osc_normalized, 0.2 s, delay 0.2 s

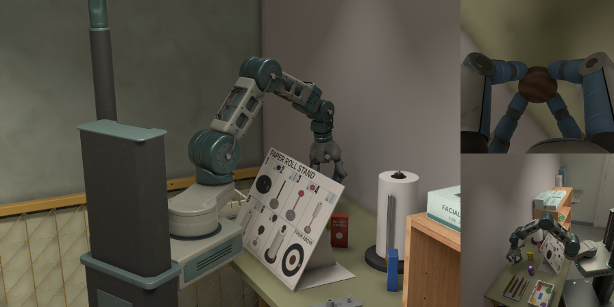R 688 -48 95, 20 -3 -98, 15 99 0, 39, tips 0 -29 156, 30 0 157, 0 30 157, -29 0 157. Base. Camera -1121 -1092 808, 75 60 -28, 62 -78 -3

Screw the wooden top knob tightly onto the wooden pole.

[-0.147, -0.213, 0.169, -0.115, -0.148, 0.073, 0.69, 0.000, 0.000, 0.000, 0.000, 0.000, 0.000, 0.000, 0.000, 0.000, 0.000, 0.000, 0.000, 0.000, 0.000, 0.000]
